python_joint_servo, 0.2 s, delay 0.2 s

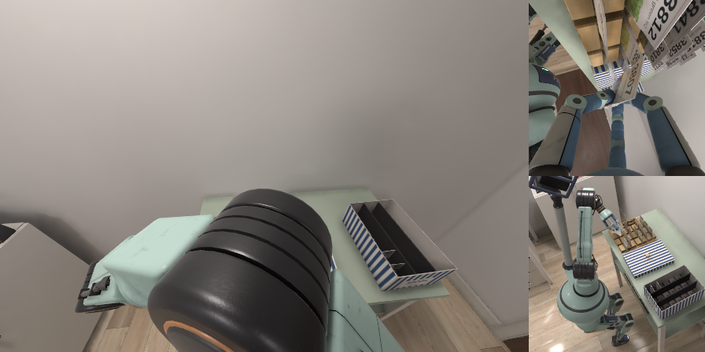R joints -64 31 98 -41 92 119, 268 281 118, 26 -74 -62, 71 -28 64, 3, tips 0 -13 146, 7 5 145, -6 5 146. Torso joints 189. Base. Camera 62 203 622, 77 -6 -64, -8 -100 0
arm.servo_j([-1.122, 0.550, 1.710, -0.713, 1.608, 2.079])
arm.gripper.move(0.003)
arm.move_thumb(0.000, -0.013, 0.146)
arm.move_index(0.007, 0.005, 0.145)
arm.move_middle(-0.006, 0.005, 0.146)
torso.move(0.189)
base.move(0.000, 0.000, 0.000)

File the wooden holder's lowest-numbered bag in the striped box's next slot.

arm.servo_j([-1.102, 0.329, 1.850, -0.710, 1.411, 1.962])
arm.gripper.move(0.000)
arm.move_thumb(0.000, -0.004, 0.142)
arm.move_index(-0.001, 0.000, 0.141)
arm.move_middle(0.003, -0.002, 0.140)
